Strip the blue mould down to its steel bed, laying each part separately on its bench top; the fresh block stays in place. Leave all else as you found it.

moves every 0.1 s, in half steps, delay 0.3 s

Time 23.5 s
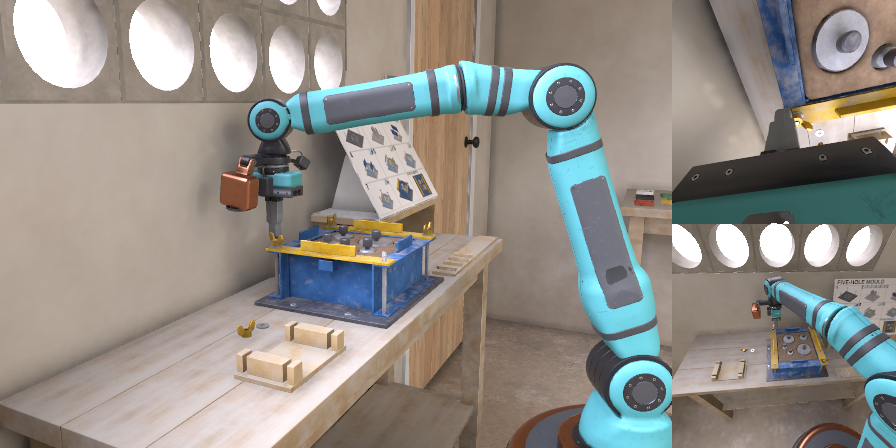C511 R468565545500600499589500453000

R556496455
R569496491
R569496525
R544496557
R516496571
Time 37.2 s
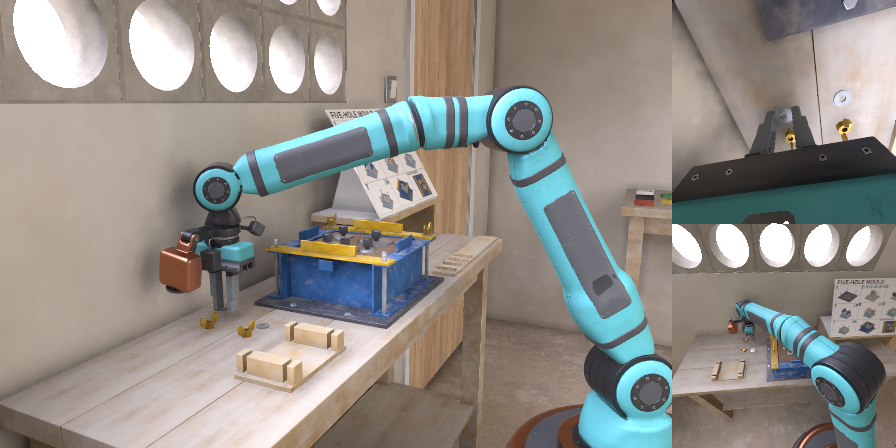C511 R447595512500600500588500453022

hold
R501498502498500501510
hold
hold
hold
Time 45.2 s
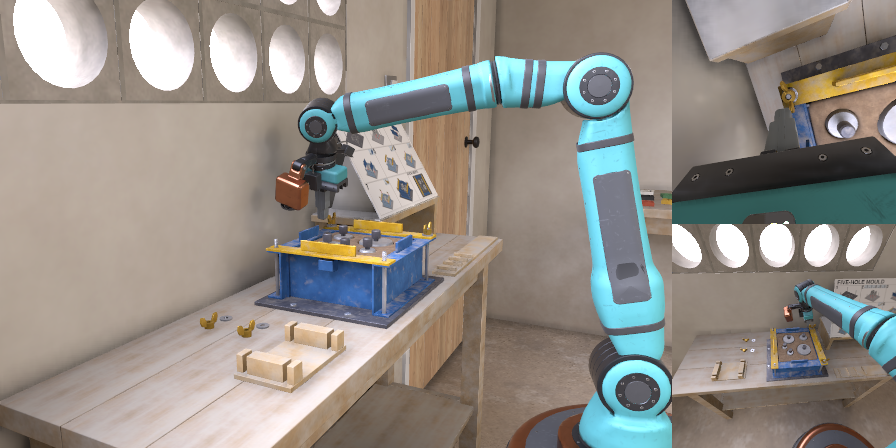C511 R493564587501596528585514449000

R522498568
R484498567
R452498552
R433498518
R433498486
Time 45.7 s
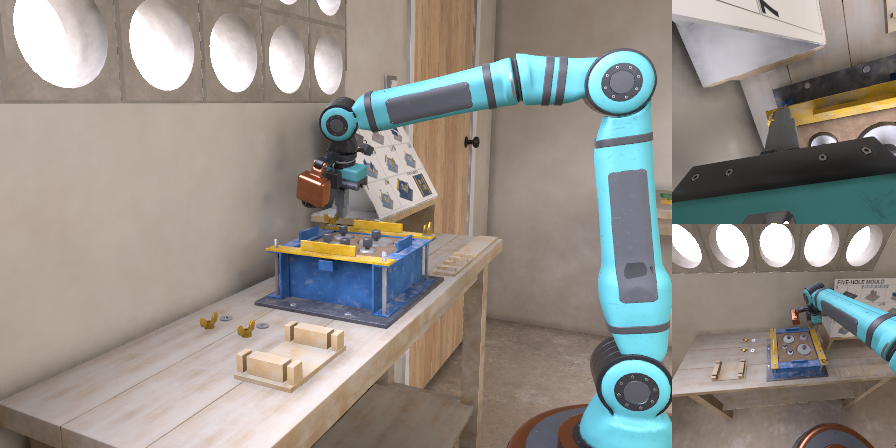C511 R503564593500596527585514449000

R454498452
R481496432
R520496431
R551496446
R568496481
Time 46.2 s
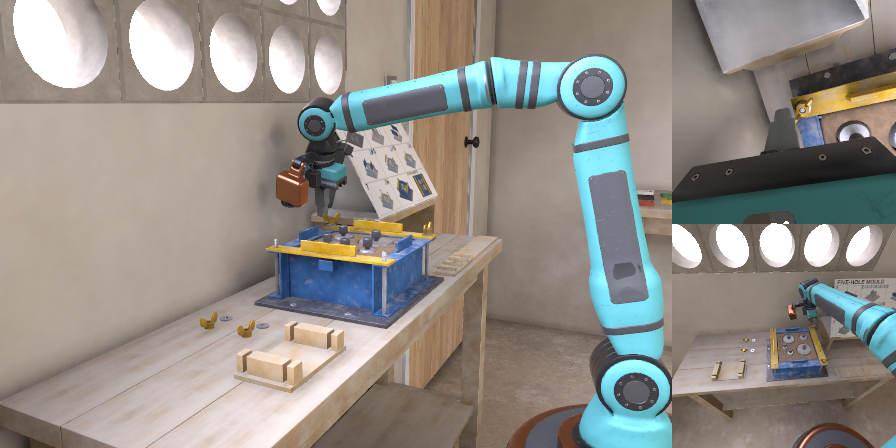C511 R491564593501596527585514449000

R571496513
R550498546
R525498566
R486500567
R456498553
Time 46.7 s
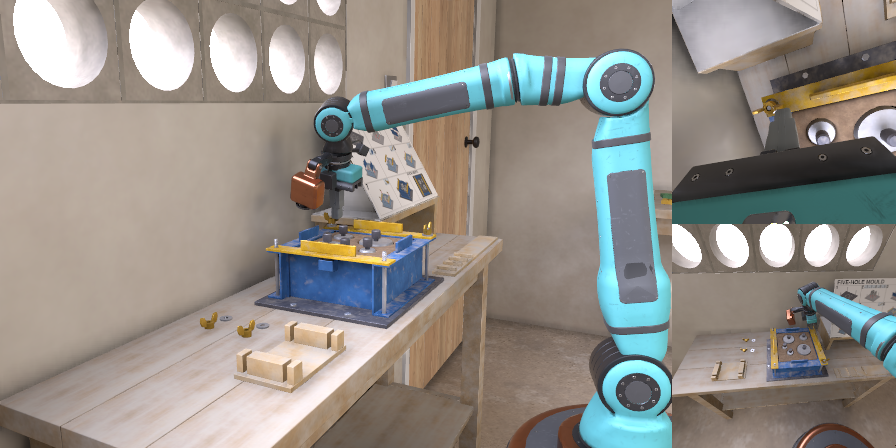C511 R501564587500596528585514449000

R436498521
R433500489
R454498455
R478496437
R498492449
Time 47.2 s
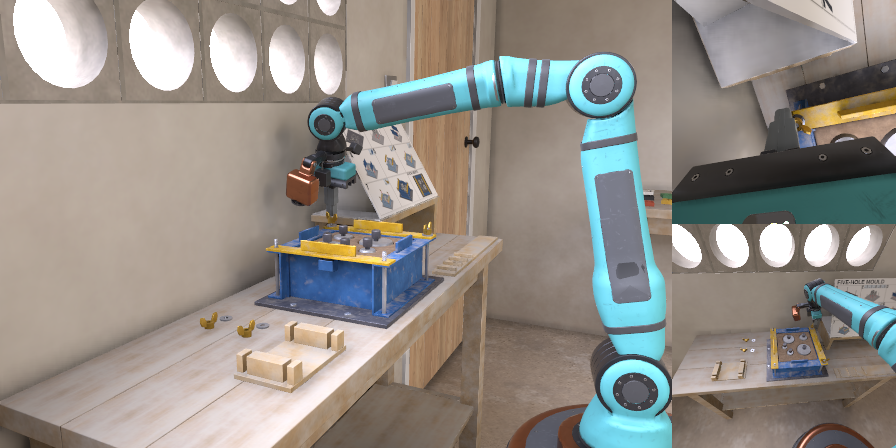C511 R495564597501596527585514449000

R506486474
R505476496
R505468506
R516472510496500498500
R529484512495500494533
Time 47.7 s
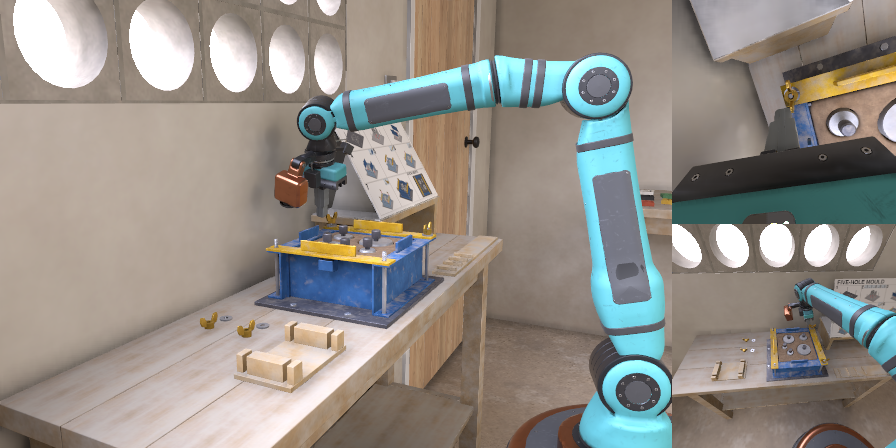C511 R491563588501596528585514449000

R533496514492500491500
R528504511491500489500
R518514506488502489500
R510522502489502491500
R504530502492502491500
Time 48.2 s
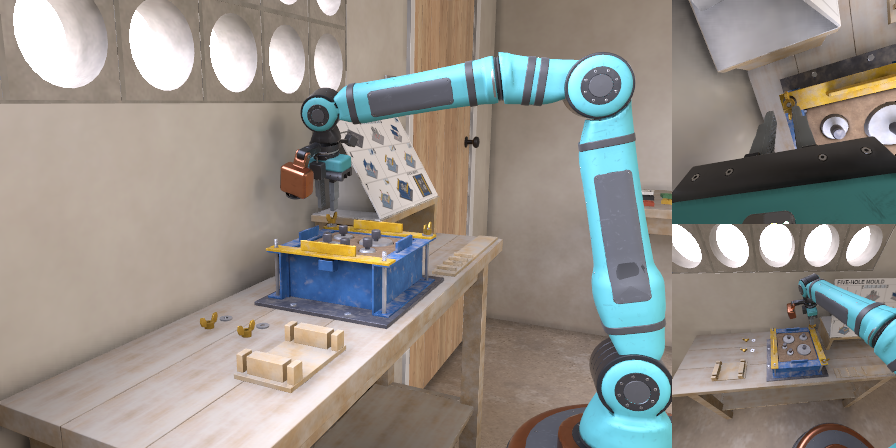C511 R495559591504597524585509448032

R503532500495502494500
R503528500
R503518500499500498500
hold
R502502499
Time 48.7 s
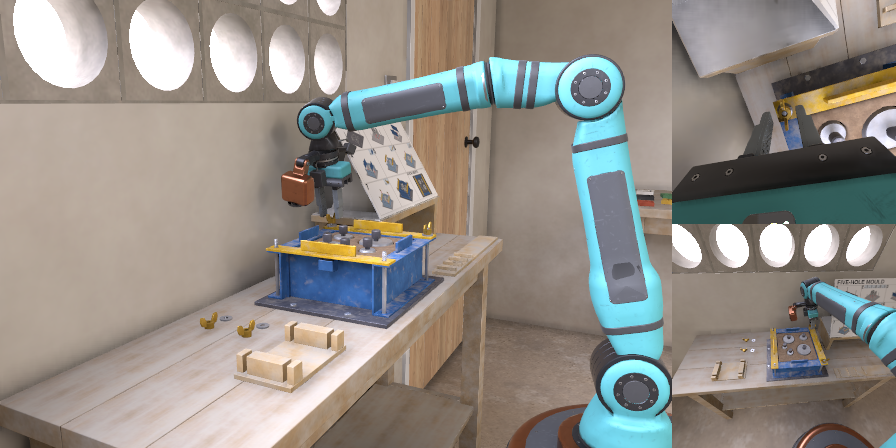C511 R497565591511598518585501447033

hold
hold
hold
R502496499500500500467
hold
hold
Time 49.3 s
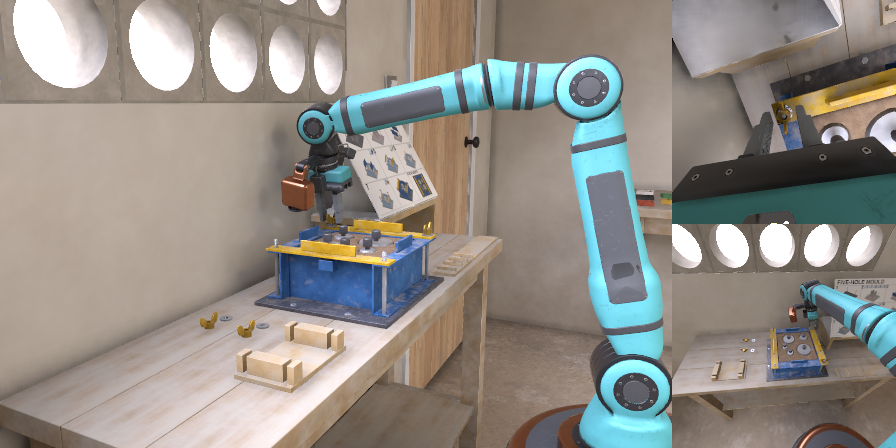C511 R497567591511598518585500447033

hold
R502494499
R502484499
R502470499
R502454499
R495446485
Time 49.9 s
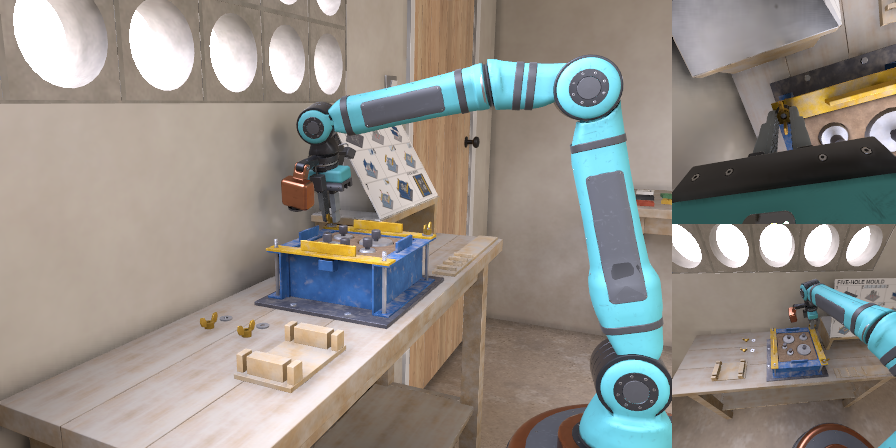C511 R497567591511598518585500447017

R485446468
R471456438
R457470413
R447482392
R442490384
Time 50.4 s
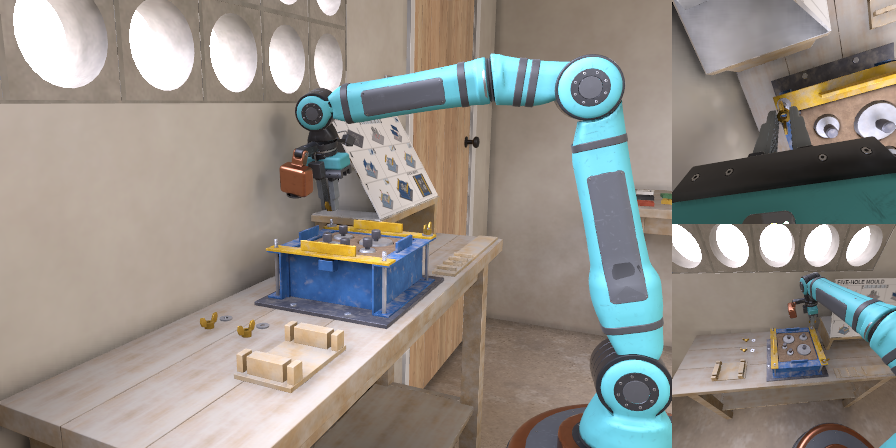C511 R496559590511598518585500447017

R441496379
R441500379
R443506381
R443510381
R444514382
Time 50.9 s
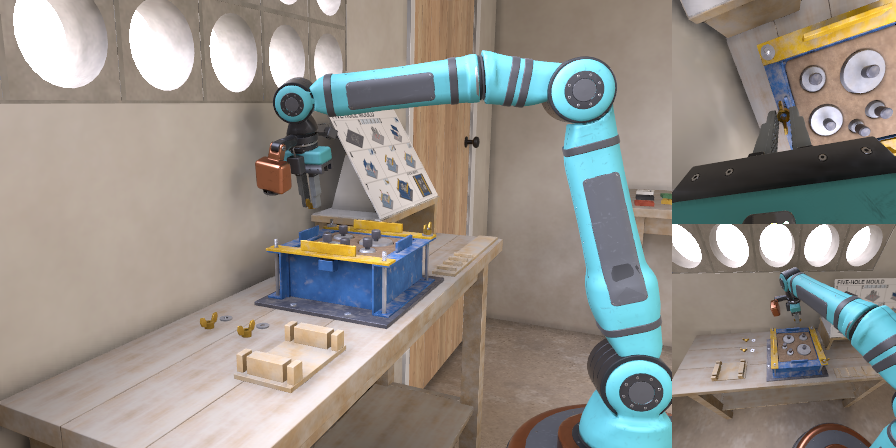C511 R485554567511598518585500447017

R442520384
R444526385
R445534387
R446542388
R447550392
